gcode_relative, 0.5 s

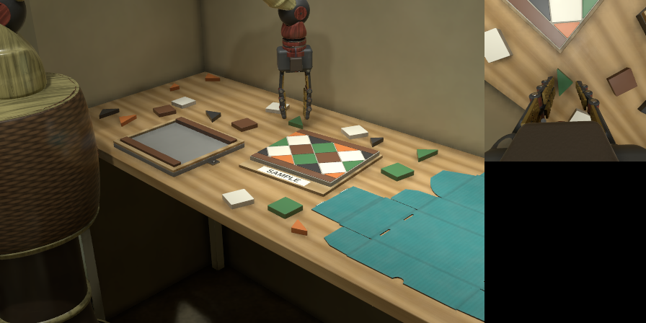R 750 -105 43, 0 0 -100, -88 47 0, 48. Base. Camera -207 -1513 709, 44 79 -43, 86 -50 -5

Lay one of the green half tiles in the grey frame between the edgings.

G91 G1 X-1.0 Y-0.1 Z-8.2
